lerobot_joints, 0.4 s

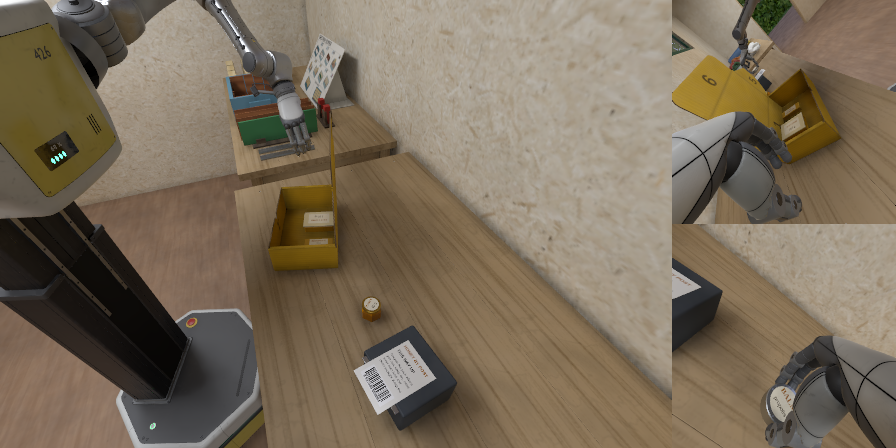R joints 44 58 -49 62 85 -40 -17, 742 -515 66, 1 0 -100, 94 33 1, 45, tips 13 17 134, 25 77 135, 7 79 135, -11 46 60. L joints 80 95 -112 129 104 -18 -50, 475 361 162, 16 4 -99, -25 97 0, 43, tips 14 -21 134, 25 -80 136, 6 -80 135, -11 -81 131. Torso joints 823. Base. Camera 612 -514 614, -3 74 -67, 100 -1 -6
{"right_j1.pos": 43.8, "right_j2.pos": 57.6, "right_j3.pos": -49.5, "right_j4.pos": 61.8, "right_j5.pos": 85.0, "right_j6.pos": -40.1, "right_j7.pos": -16.8, "right_grip.pos": 44, "right_thumb_x.pos": 13.1, "right_thumb_y.pos": 17.0, "right_thumb_z.pos": 133.9, "right_index_x.pos": 25.5, "right_index_y.pos": 77.5, "right_index_z.pos": 135.4, "right_middle_x.pos": 6.8, "right_middle_y.pos": 79.3, "right_middle_z.pos": 135.3, "right_ring_x.pos": -10.7, "right_ring_y.pos": 46.4, "right_ring_z.pos": 60.4, "left_j1.pos": 80.4, "left_j2.pos": 95.0, "left_j3.pos": -111.9, "left_j4.pos": 129.1, "left_j5.pos": 104.1, "left_j6.pos": -17.7, "left_j7.pos": -49.6, "left_grip.pos": 41, "left_thumb_x.pos": 13.7, "left_thumb_y.pos": -21.4, "left_thumb_z.pos": 134.4, "left_index_x.pos": 24.7, "left_index_y.pos": -79.9, "left_index_z.pos": 135.8, "left_middle_x.pos": 6.4, "left_middle_y.pos": -80.3, "left_middle_z.pos": 135.4, "left_ring_x.pos": -10.9, "left_ring_y.pos": -80.8, "left_ring_z.pos": 131.5, "t1.pos": 823.1, "forward.pos": 0.0, "left.pos": 0.0, "turn_left.pos": 0.0}

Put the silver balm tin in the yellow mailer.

{"right_j1.pos": 43.0, "right_j2.pos": 66.1, "right_j3.pos": -48.2, "right_j4.pos": 79.7, "right_j5.pos": 81.4, "right_j6.pos": -44.3, "right_j7.pos": -6.5, "right_grip.pos": 30, "right_thumb_x.pos": 14.1, "right_thumb_y.pos": 29.7, "right_thumb_z.pos": 132.5, "right_index_x.pos": 24.8, "right_index_y.pos": 72.8, "right_index_z.pos": 134.6, "right_middle_x.pos": 6.7, "right_middle_y.pos": 72.0, "right_middle_z.pos": 133.5, "right_ring_x.pos": -10.7, "right_ring_y.pos": 46.3, "right_ring_z.pos": 60.4, "left_j1.pos": 80.5, "left_j2.pos": 95.0, "left_j3.pos": -111.9, "left_j4.pos": 129.1, "left_j5.pos": 104.1, "left_j6.pos": -17.7, "left_j7.pos": -49.5, "left_grip.pos": 41, "left_thumb_x.pos": 13.9, "left_thumb_y.pos": -20.7, "left_thumb_z.pos": 134.4, "left_index_x.pos": 24.8, "left_index_y.pos": -79.8, "left_index_z.pos": 135.8, "left_middle_x.pos": 6.4, "left_middle_y.pos": -80.3, "left_middle_z.pos": 135.4, "left_ring_x.pos": -10.9, "left_ring_y.pos": -80.8, "left_ring_z.pos": 131.4, "t1.pos": 822.8, "forward.pos": 0.0, "left.pos": 0.0, "turn_left.pos": 0.0}
